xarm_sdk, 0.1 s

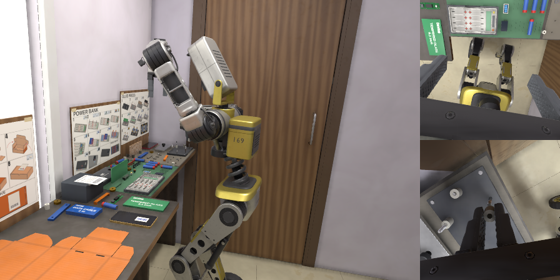R 435 -506 86, -2 -19 -98, -100 10 0, 14. L 335 69 420, 0 0 -100, 0 -100 0, 110. Base. Camera -343 1161 515, 34 -91 -23, -93 -37 7
right.set_servo_cartesian([435.3, -506.1, 85.7, 179.9, -11.2, -95.7])
right.set_gripper_position(110)
left.set_servo_cartesian([334.5, 68.7, 420.1, 179.9, -0.1, 0.0])
left.set_gripper_position(850)
base.move(0.0, 0.0, 0.0)

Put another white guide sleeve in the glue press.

right.set_servo_cartesian([435.4, -514.7, 86.7, 180.0, -11.1, -95.3])
right.set_gripper_position(69)
left.set_servo_cartesian([334.5, 69.0, 420.2, 179.9, -0.1, 0.0])
base.move(-0.1, 0.0, 0.0)
